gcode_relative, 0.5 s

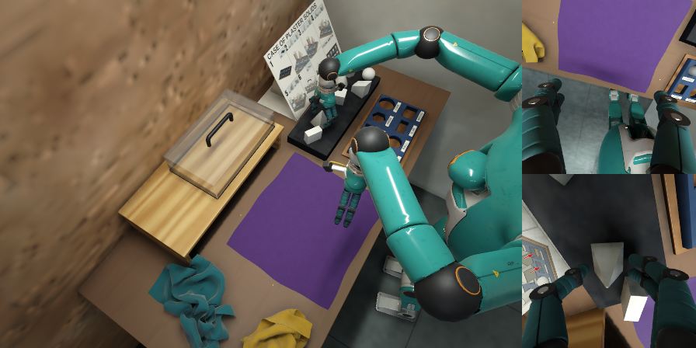R 599 -243 81, 0 0 -100, -84 55 0, 56, tips 0 -37 146, 12 36 147, -12 35 147. L 431 170 297, 0 0 -100, 1 -100 0, 126, tips 0 75 145, 12 -74 147, -12 -74 147. Base. Camera 469 633 1121, 21 -47 -86, -93 -36 -4

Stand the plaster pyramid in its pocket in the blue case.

T1 G91 G1 X0.0 Y0.0 Z0.0 A0.0 B0.0 C0.0 S37.7
T1 M100 (thumb) 0.0 10.4 0.1
T1 M100 (index) 0.0 -10.5 0.0
T1 M100 (middle) 0.0 -10.0 0.1
